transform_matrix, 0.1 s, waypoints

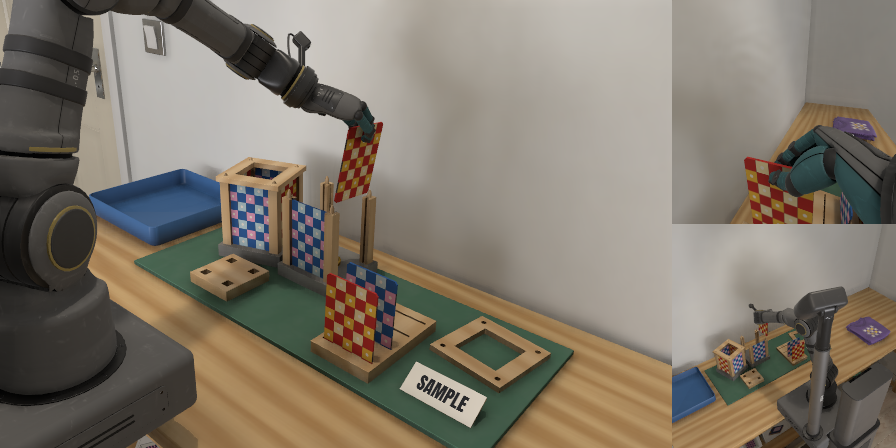R 582 -21 298, 71 0 -71, 0 -100 0, 0, tips 13 33 104, 18 45 105, 4 44 105. Base. Camera -167 -582 559, 71 58 -41, 64 -77 3
matrix: 0.709 -0.004 0.705 0.582 -0.003 -1.000 -0.003 -0.021 0.705 0.000 -0.709 0.298; gripper: 0.000; thumb: 0.013 0.033 0.104; index: 0.018 0.045 0.105; middle: 0.004 0.044 0.105
base: 0.000 0.000 0.000

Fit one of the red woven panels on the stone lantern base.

matrix: 0.729 -0.013 0.685 0.596 -0.013 -1.000 -0.005 -0.002 0.685 -0.005 -0.729 0.308; thumb: 0.013 0.041 0.101; index: 0.017 0.040 0.103; middle: 0.003 0.040 0.103
base: 0.001 0.001 0.000
